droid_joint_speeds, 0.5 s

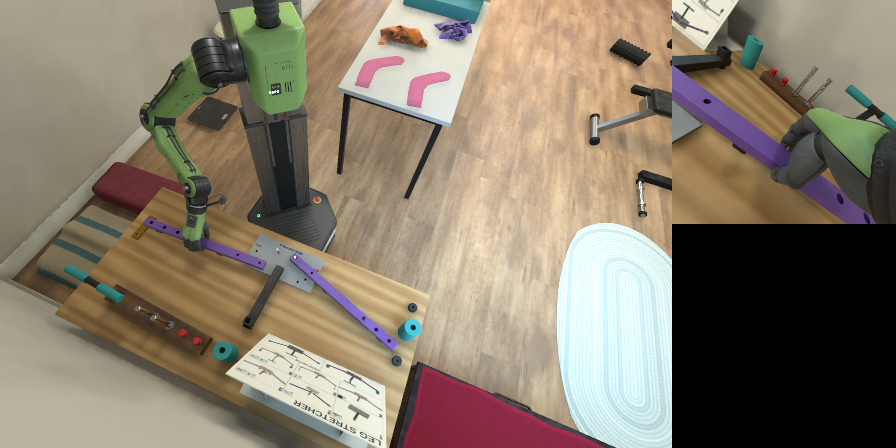R joints -31 43 117 -60 67, 332 -386 73, 3 -2 -100, 81 -58 4, 24, tips 17 28 124, 22 68 125, 4 67 125, -12 66 121. Torso joints 784. Base. Camera 939 -154 1139, -44 21 -88, 34 94 5

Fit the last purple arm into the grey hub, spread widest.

[-0.05, -0.08, 0.17, 0.13, -0.36, 0.91, 0.000, 0.000, 0.000, 0.000, 0.000, 0.000, 0.000, 0.000, 0.000, 0.000, 0.000, 0.000, 0.000, 0.000, 0.000, 0.000]
